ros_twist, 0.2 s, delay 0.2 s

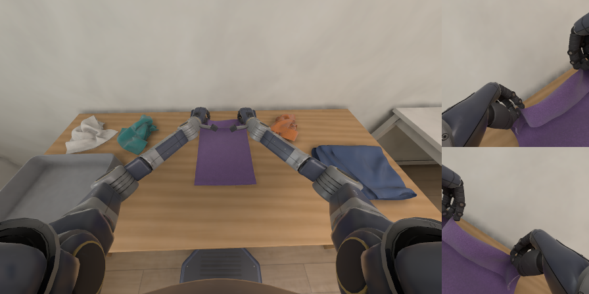R 730 -106 881, 52 15 -84, 84 7 54, 0, tips 17 49 121, 20 61 126, 3 55 125, -12 50 122, -27 51 109. L 737 81 879, 52 -15 -84, -84 7 -54, 0, tips 16 -47 122, 30 -54 125, 4 -56 126, -12 -49 122, -27 -51 109. Base. Head 0 52. Camera 110 0 1427, 62 0 -79, 0 -100 0

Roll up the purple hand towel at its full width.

right_twist: {linear: {x: 0.000, y: 0.000, z: 0.000}, angular: {x: 0.00, y: 0.00, z: 0.00}}
right_gripper: {position: 0.000}
right_thumb: {thumb_x: 0.000, thumb_y: 0.000, thumb_z: 0.000}
right_index: {index_x: 0.000, index_y: 0.000, index_z: 0.000}
right_middle: {middle_x: 0.000, middle_y: 0.000, middle_z: 0.000}
right_ring: {ring_x: 0.000, ring_y: 0.000, ring_z: 0.000}
right_little: {little_x: 0.000, little_y: 0.000, little_z: 0.000}
left_twist: {linear: {x: 0.000, y: 0.000, z: 0.000}, angular: {x: 0.00, y: 0.00, z: 0.00}}
left_gripper: {position: 0.000}
left_thumb: {thumb_x: 0.000, thumb_y: 0.000, thumb_z: 0.000}
left_index: {index_x: 0.000, index_y: 0.000, index_z: 0.000}
left_middle: {middle_x: 0.000, middle_y: 0.000, middle_z: 0.000}
left_ring: {ring_x: 0.000, ring_y: 0.000, ring_z: 0.000}
left_little: {little_x: 0.000, little_y: 0.000, little_z: 0.000}
cmd_vel: {linear: {x: 0.000, y: 0.000}, angular: {z: 0.00}}
head: {pan: 0.00, tilt: 0.00}
